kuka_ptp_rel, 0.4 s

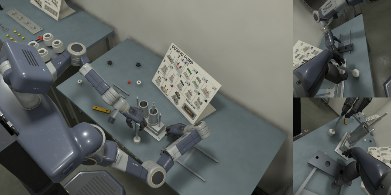R joints 50 52 -53 53 75 -97 -99, 497 -319 924, 0 0 -100, -4 100 0, 96, tips 15 -12 123, 21 104 125, 4 106 125, -12 107 122, -28 103 103. L joints 5 82 -101 98 54 -51 46, 375 -146 1016, -1 0 -100, -50 87 0, 32, tips 15 -23 125, 24 -70 125, 6 -70 125, -10 -40 66, -22 -39 59. Torso joints 691. Base. Camera -69 -629 2123, 45 41 -79, 67 -74 0

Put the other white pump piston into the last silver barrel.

L: GRIP(21.4)
L: SET_thumb({thumb_x -0.1, thumb_y -6.3, thumb_z 0.0})
L: SET_index({index_x -0.2, index_y 4.6, index_z -0.1})
L: SET_middle({middle_x 0.0, middle_y 5.2, middle_z -0.1})
